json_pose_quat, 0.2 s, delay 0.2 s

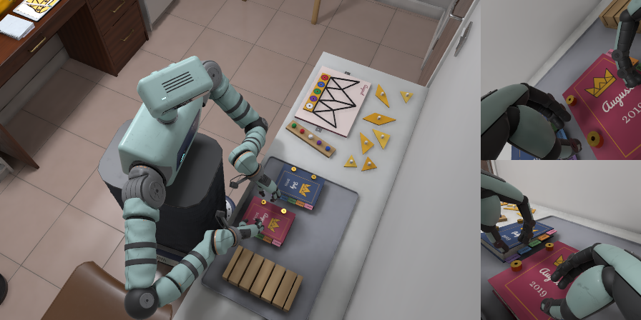R 382 -123 60, -14 66 -74, 98 21 1, 22, tips 13 22 104, 20 57 105, 5 57 105. L 409 -20 78, 4 -1 -100, -99 9 -4, 23, tips 13 -22 105, 20 -57 105, 5 -57 105. Base. Camera 546 -639 1438, -18 46 -87, 94 33 -2
{"right": {"position": [0.382, -0.123, 0.060], "rotation": [0.280, -0.585, -0.726, -0.229], "gripper": 0.022, "thumb": [0.013, 0.022, 0.104], "index": [0.020, 0.057, 0.105], "middle": [0.005, 0.057, 0.105]}, "left": {"position": [0.409, -0.020, 0.078], "rotation": [0.012, -0.673, 0.739, -0.016], "gripper": 0.023, "thumb": [0.013, -0.022, 0.105], "index": [0.020, -0.057, 0.105], "middle": [0.005, -0.057, 0.105]}, "base": [0.000, 0.000, 0.000]}

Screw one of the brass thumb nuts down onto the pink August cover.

{"right": {"position": [0.377, -0.126, 0.059], "rotation": [0.297, -0.579, -0.720, -0.240], "index": [0.019, 0.056, 0.105], "middle": [0.005, 0.056, 0.105]}, "left": {"position": [0.398, -0.033, 0.068], "rotation": [0.000, -0.677, 0.736, 0.001]}}
